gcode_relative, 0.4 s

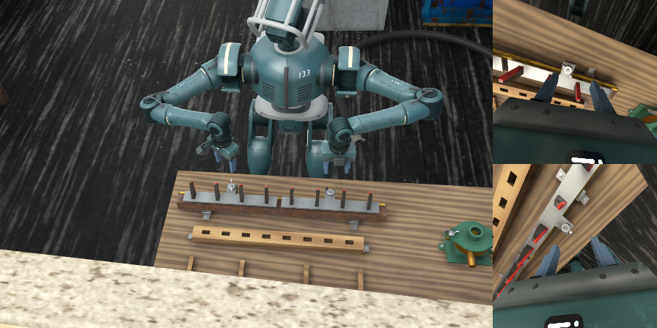R 374 -195 186, 0 0 -100, -58 -81 0, 59. L 369 193 186, 1 0 -100, -11 99 0, 60. Base. Camera 1462 128 1589, -61 -14 -78, -14 99 -7

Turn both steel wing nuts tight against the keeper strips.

T1 G91 G1 X-24.8 Y-13.9 Z25.1
T2 G91 G1 X-24.8 Y14.3 Z24.6
